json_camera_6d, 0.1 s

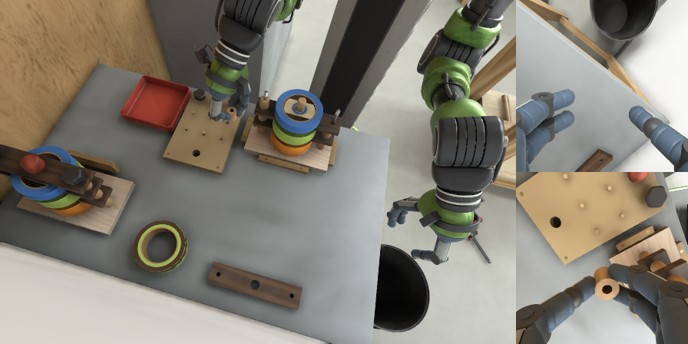R -61 -132 645, -4 40 92, 64 -70 33, 9, tips 0 -12 144, 12 14 146, -12 14 146. L 300 129 580, -11 51 85, 32 83 -46, 52, tips 0 35 145, 12 -34 146, -12 -34 147. Base. Camera 1521, 6 -42 -91
{"right": {"position": [-0.061, -0.132, 0.645], "rotation": [-0.771, -0.595, 0.226, 0.636, -0.697, 0.331], "gripper": 0.009, "thumb": [0.000, -0.012, 0.144], "index": [0.012, 0.014, 0.146], "middle": [-0.012, 0.014, 0.146]}, "left": {"position": [0.300, 0.129, 0.580], "rotation": [0.940, -0.224, 0.258, 0.324, 0.828, -0.457], "gripper": 0.052, "thumb": [0.000, 0.035, 0.145], "index": [0.012, -0.034, 0.146], "middle": [-0.012, -0.034, 0.147]}, "base": [0.000, 0.000, 0.000]}

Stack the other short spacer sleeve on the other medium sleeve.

{"right": {"position": [0.008, -0.143, 0.626], "rotation": [-0.856, -0.487, 0.174, 0.516, -0.781, 0.352], "gripper": 0.000, "thumb": [0.000, 0.005, 0.135], "index": [0.012, -0.001, 0.140], "middle": [-0.012, -0.002, 0.139]}, "left": {"position": [0.300, 0.129, 0.580], "rotation": [0.940, -0.224, 0.259, 0.324, 0.828, -0.457], "gripper": 0.053, "thumb": [0.000, 0.034, 0.145], "index": [0.012, -0.034, 0.146], "middle": [-0.012, -0.034, 0.147]}, "base": [0.000, 0.000, 0.000]}
